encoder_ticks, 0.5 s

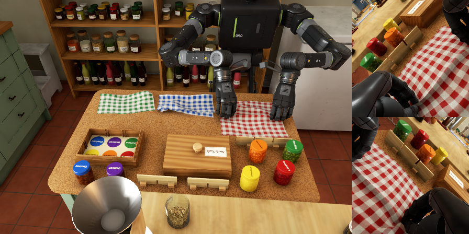R joints 81 31 -63 91 50 -78 39, 624 -113 875, 2 0 -100, 97 23 2, 0, tips 16 50 120, 24 54 125, 4 56 125, -12 50 122, -28 52 109. L joints 85 26 -68 86 52 -75 40, 628 70 875, 1 -1 -100, -96 28 -1, 0, tips 17 -45 122, 23 -57 125, 4 -53 124, -13 -51 122, -28 -52 109. Torso joints 191. Base. Camera 1471 -218 1590, -75 -10 -66, -10 99 -3
2972,2398,1331,3080,2617,1164,2495,0,16,50,120,24,54,125,4,56,125,-12,50,122,-28,52,109,3016,2342,1272,3032,2645,1193,2504,0,17,-45,122,23,-57,125,4,-53,124,-13,-51,122,-28,-52,109,191,0,0,2048

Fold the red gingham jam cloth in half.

2983,2397,1337,3081,2628,1149,2492,0,18,67,111,20,38,118,5,47,121,-12,50,122,-28,51,109,3022,2341,1275,3033,2653,1183,2500,0,19,-69,110,20,-39,118,4,-49,122,-13,-51,122,-28,-53,109,191,0,0,2048
